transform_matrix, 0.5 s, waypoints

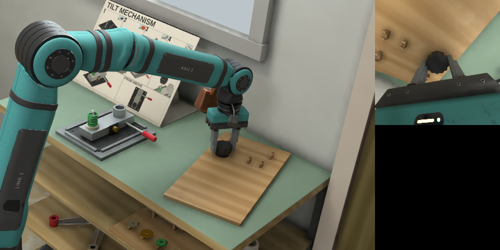R 706 -273 36, 0 0 -100, -77 63 0, 49. Camera -688 -955 962, 75 44 -49, 55 -83 10
matrix: -0.633 -0.774 -0.003 0.706 -0.774 0.633 -0.002 -0.273 0.003 0.001 -1.000 0.036; gripper: 0.049

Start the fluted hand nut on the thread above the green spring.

matrix: -0.131 -0.991 -0.002 0.658 -0.991 0.131 -0.003 -0.186 0.003 0.002 -1.000 0.074; gripper: 0.045
